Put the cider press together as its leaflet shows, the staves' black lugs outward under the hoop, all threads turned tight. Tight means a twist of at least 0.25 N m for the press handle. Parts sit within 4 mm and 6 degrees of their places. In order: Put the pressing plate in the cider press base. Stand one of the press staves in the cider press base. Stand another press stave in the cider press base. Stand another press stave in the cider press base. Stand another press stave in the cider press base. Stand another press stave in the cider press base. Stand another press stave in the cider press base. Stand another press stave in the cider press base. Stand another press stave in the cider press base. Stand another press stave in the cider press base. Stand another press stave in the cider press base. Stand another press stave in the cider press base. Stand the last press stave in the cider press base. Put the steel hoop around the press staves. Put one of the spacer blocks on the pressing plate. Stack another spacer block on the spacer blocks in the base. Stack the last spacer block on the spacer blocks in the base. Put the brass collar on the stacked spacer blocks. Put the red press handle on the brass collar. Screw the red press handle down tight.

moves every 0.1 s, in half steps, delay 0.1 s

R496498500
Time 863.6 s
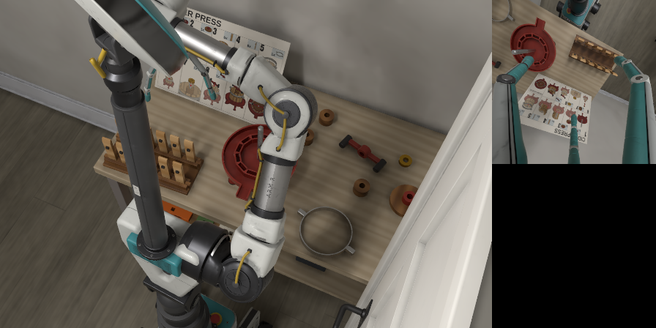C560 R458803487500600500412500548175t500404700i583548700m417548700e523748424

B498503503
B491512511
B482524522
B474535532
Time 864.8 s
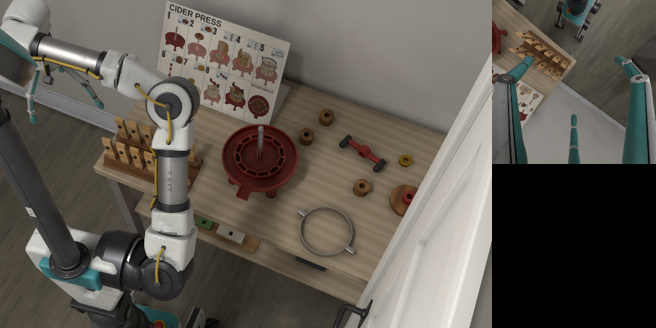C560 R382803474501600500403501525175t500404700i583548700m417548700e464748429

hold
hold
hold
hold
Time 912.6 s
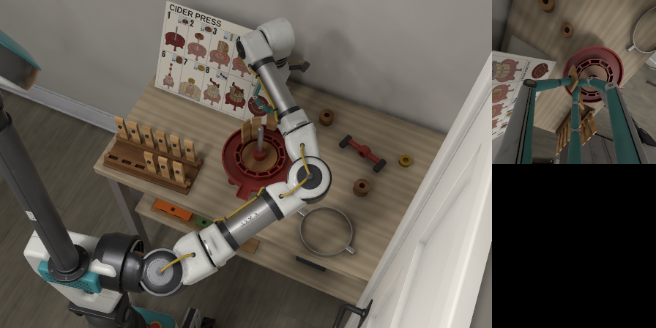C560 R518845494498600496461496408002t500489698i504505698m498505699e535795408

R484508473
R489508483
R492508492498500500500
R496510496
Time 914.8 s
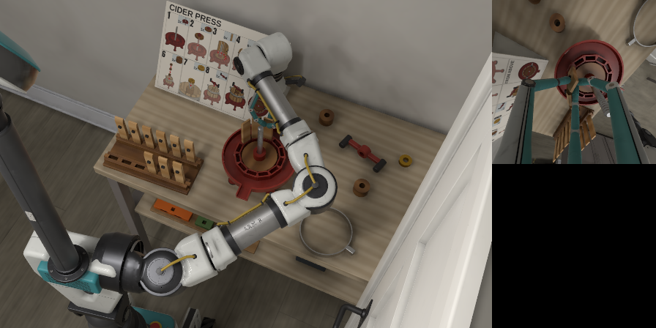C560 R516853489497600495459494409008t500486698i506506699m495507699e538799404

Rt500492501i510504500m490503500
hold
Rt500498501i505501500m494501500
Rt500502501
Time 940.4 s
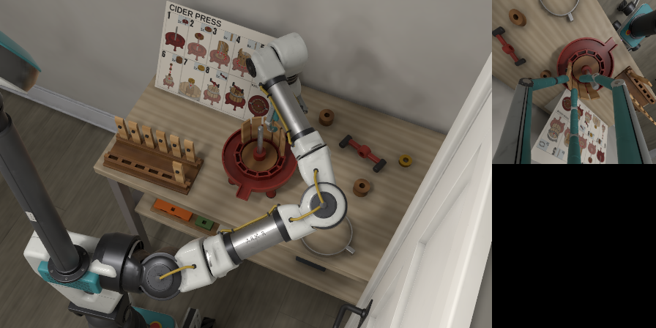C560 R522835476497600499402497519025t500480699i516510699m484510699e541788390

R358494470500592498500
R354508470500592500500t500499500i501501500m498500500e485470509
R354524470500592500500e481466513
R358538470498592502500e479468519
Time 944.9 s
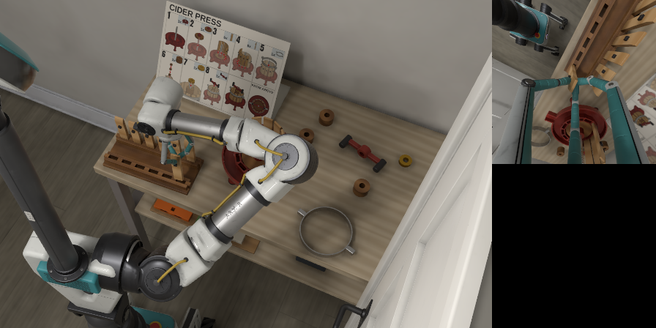C560 R451856462499600500540500592002t500488697i505503698m499504698e523770408

R522368499500486498500e500468460
R550388499500470500500e521494455
R590432499500450500500
R622472501500434500500
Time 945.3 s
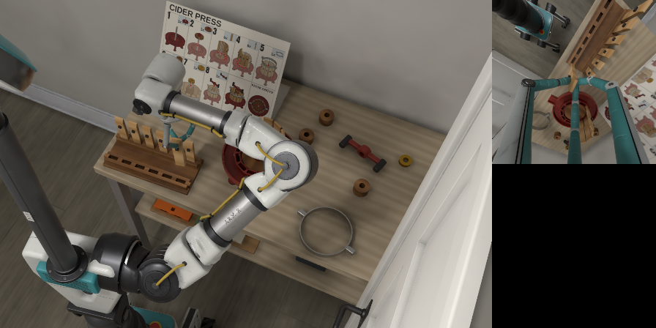C560 R456835462500600501530499595002t500488697i505503698m499504698e523764402

R642500500500422500500
R650510501502418500500e570582438
R650512501502418498500e560576437
R648512499502418498500e550570439
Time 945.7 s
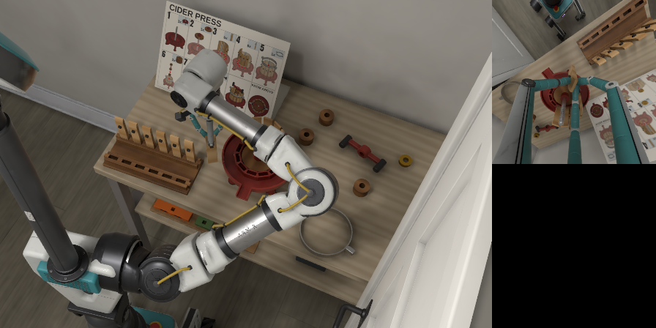C560 R480834463498600501486499599002t500488697i505503698m499504698e535776392

R648512501502418498500e541566444
R648512501502416498500
R648512501502416498500
R646510500502416498500
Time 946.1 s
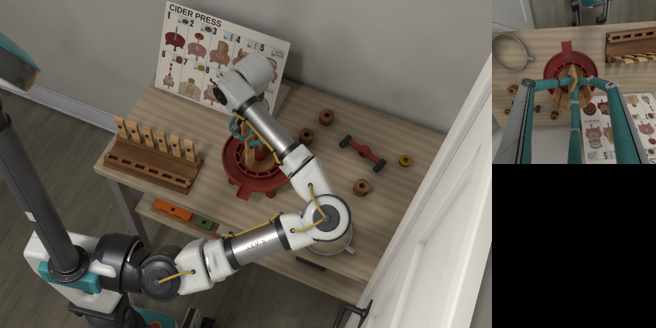C560 R505837463497600502442497581002t500488697i505503698m499504698e542787382

R640512502502418498500
R624516503502424498500e511530477
R580528507502444496500
R534536508502466496500
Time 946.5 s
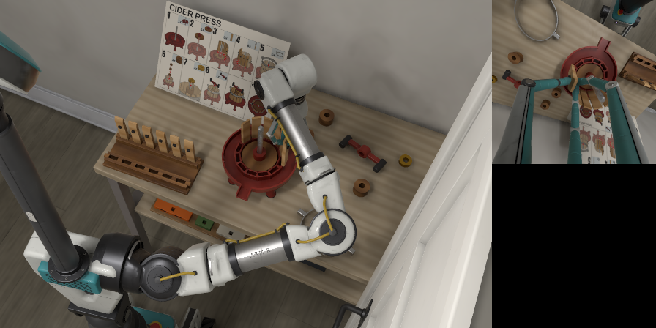C560 R529840464496600501412496547002t500488697i505503698m499504698e545795377

R504528508
hold
hold
hold
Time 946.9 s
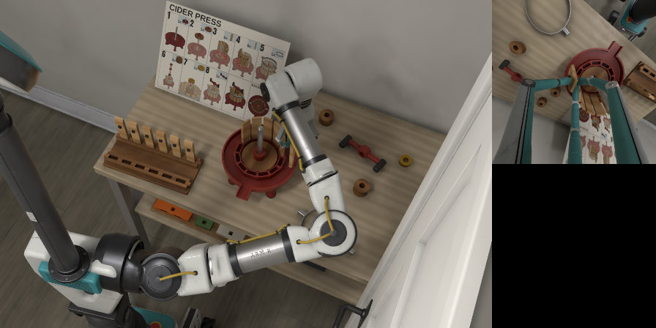C560 R531844465497600501407497538002t500488697i505503698m499504698e546796377

hold
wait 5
R486500503500508502500
R473502510500516504500
R463506516500518504500
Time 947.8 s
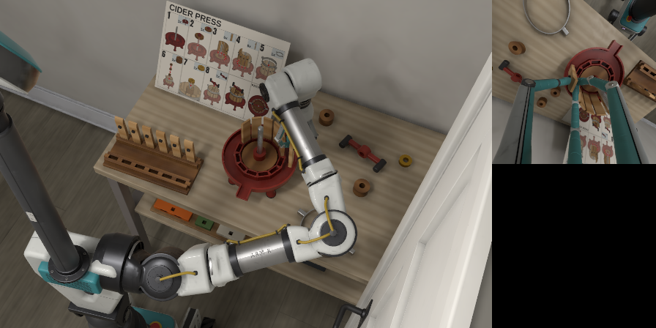C560 R530845466496600501408496540002t500488697i505503698m499504698e546796377

R461506518500516504500
R469506512
R482508505
R492510502
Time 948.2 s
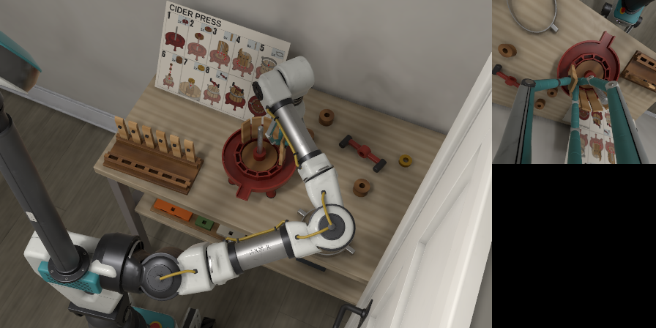C560 R525846469495600501412495547002t500488697i505503698m499504698e545796380

R496512500
R496512500
R496512498
hold
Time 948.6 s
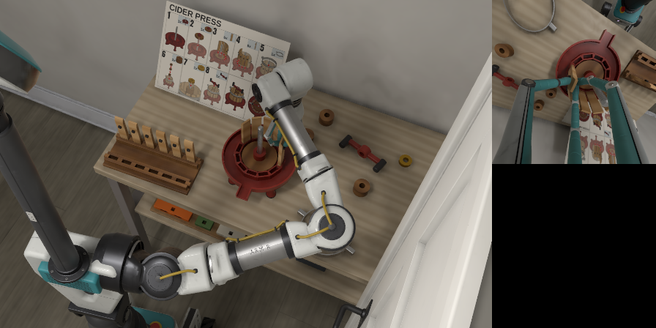C560 R524849469494600501412494547002t500488697i505503698m499504698e545796380

R498502498
hold
hold
R496506498
R496514498
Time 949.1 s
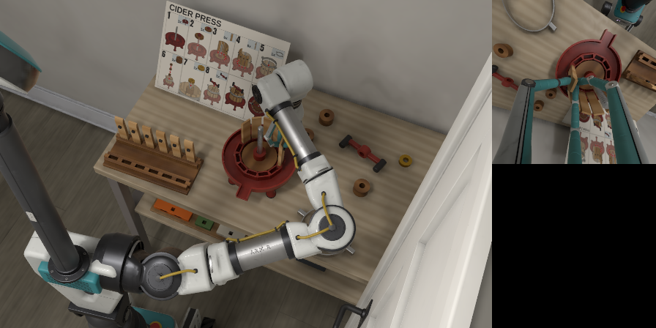C560 R525850469494600502412494547002t500488697i505503698m499504698e546797380

R496518498
R498516498t500529487i464479478m535477476
R496510500t500510497i487492495m513492494
Rt500499500i500500501m499500500
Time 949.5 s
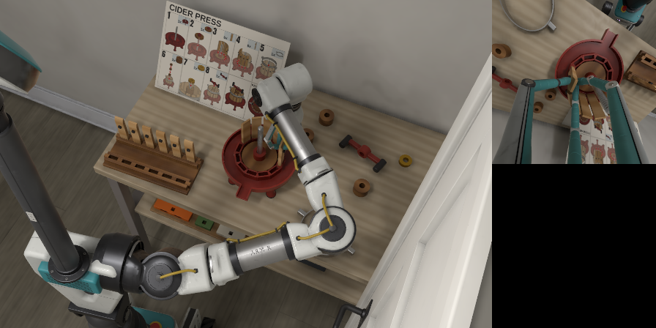C560 R525853469494600501412494547003t500488697i506504698m499504699e546798379

Rt500499500i501500500m499500500
Rt500499499i501500499m499500499
Rt500499499i501500499m499500499
Rt500495501i505503500m495502500
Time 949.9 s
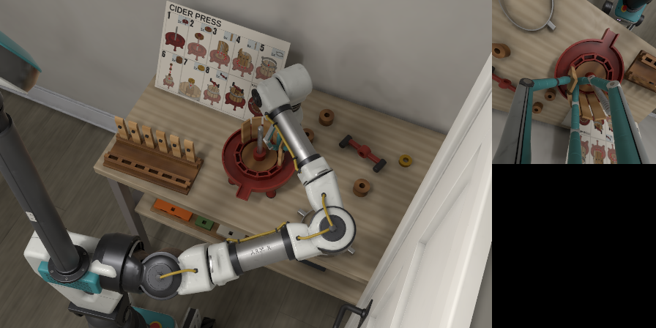C560 R524853469494600502412494547008t500485697i508505698m497506699e546798379

Rt500492502i507504501m487505501
Rt500493502i506504501m487504501
Rt500498501i504502501m493502500
Rt500502501m498500500
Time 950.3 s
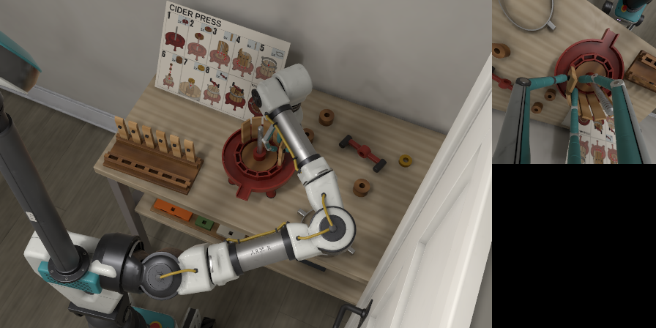C560 R524853469494600502412494547025t500477699i514509699m485510699e546798379

Rt500503500
Rt500503500
R496496500
R496492500
R496472498
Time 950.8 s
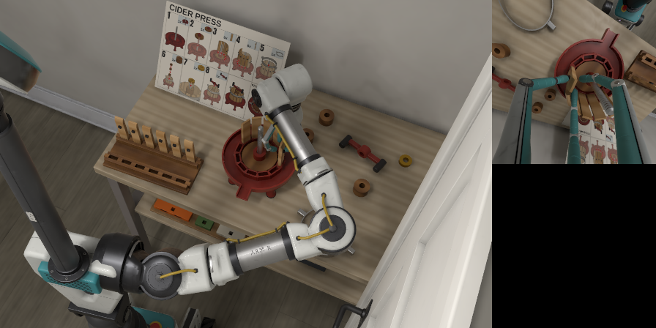C560 R524853469494600502412494547025t500480699i516509699m483510699e546798379

R496448498500502500500e496482500
R496416498500510500500e492468506
R488398499500522498500e487458511
R455400509500536498500e480450527
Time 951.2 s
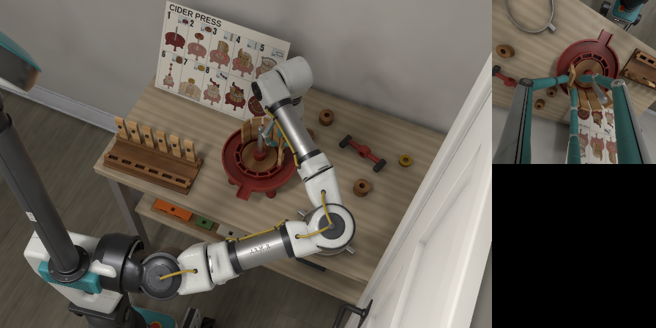C560 R524844469494600502414494550025t500481699i516509699m483510699e545795380

R419418519500546498500
R382448529498548498500
R362474536498548498500t500499500i502501500m499500500
R352494538498546498500e462456564
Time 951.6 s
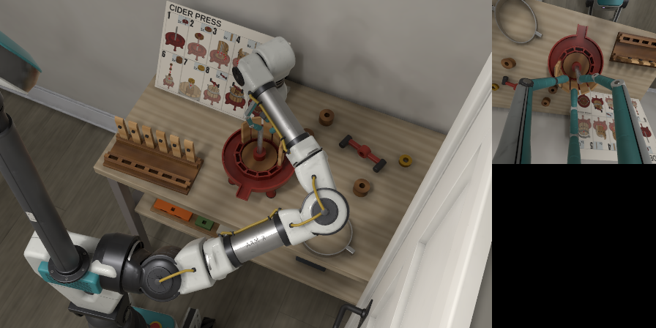C560 R514832472496600503427495568025t500481699i516509699m483510699e541787386

R350506537498544500500e456456568
R352514538500544500500e452458569
R352522538500544500500e448464573
R354528538500544500500e444468575
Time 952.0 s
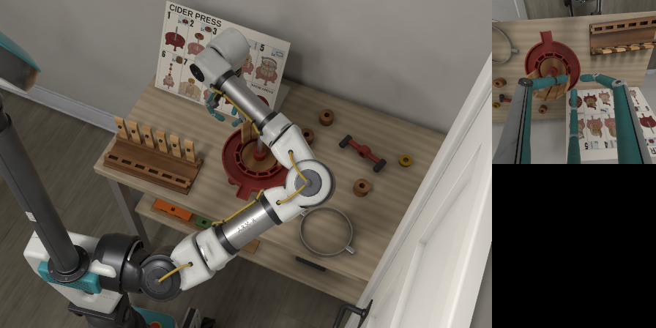C560 R489832479498600502447497585028t500480699i518510700m482510699e533778398

R354532538498544502500e437472579
R354534536498544502500e429474580
R354536538500544502500e421476582
R356536538500544500500e415478579
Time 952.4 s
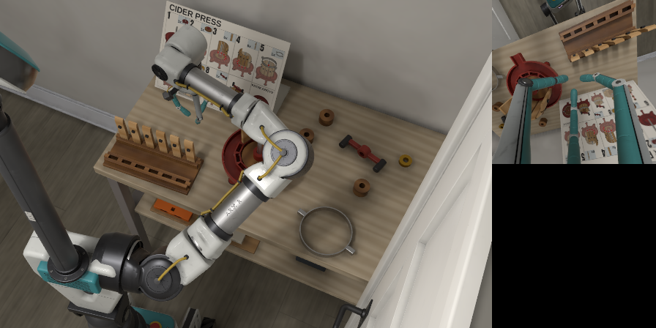C560 R462839486499600501474498596028t500480699i518510700m482510699e522772412

R356536538500544500500e409484579
R356536536500544500500e401488578
R356536538500544500500e396492574
R356536538500544500500e390496570
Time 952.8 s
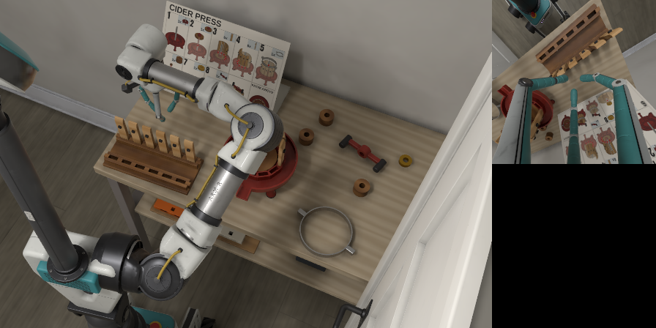C560 R438845493500600501499499600028t500480699i518510700m482510699e505768426

R358536536500544502500e386502566
R372540531500540502500e395508556
R392542526500536502500
R417544519502530500500
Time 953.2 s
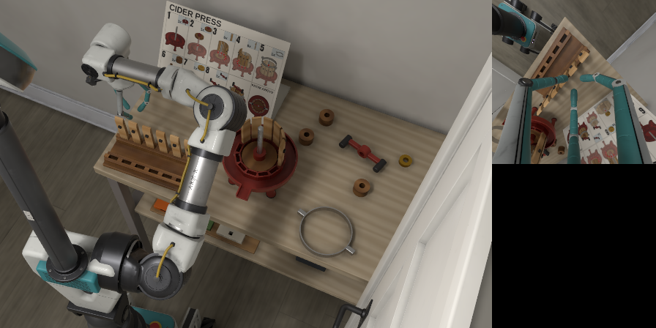C560 R417851498500600500522500598028t500480699i518510700m482510699e485768438

R439540515502524500500
R461528508
hold
hold
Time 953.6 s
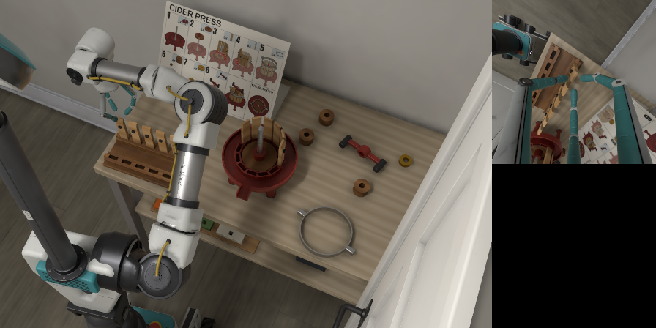C560 R405859501501600500536500593028t500480699i518510700m482510699e475770443

hold
hold
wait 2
R498512500500502500500
R496528500500504500500
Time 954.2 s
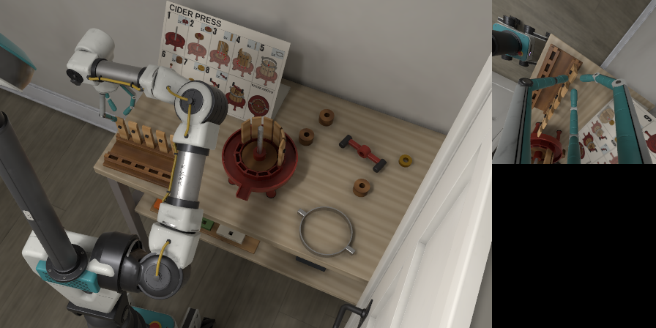C560 R405859501500600500537500593028t500480699i518510700m482510699e474770443

R496538500
R496540500500504500500
R498534500
R498528498t500502500i498499500m502499500e498512508
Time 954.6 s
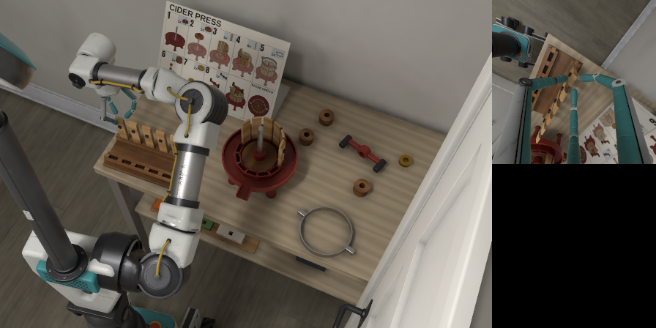C560 R405864502500600500539500592028t500480699i518510700m482510699e474773445

R498518498500500500500t500504500i496497500m504498500e498506504
Rt500504500i496497500m504498500
Rt500504500i496498500m504497500
Rt500504500i495498500m504497500
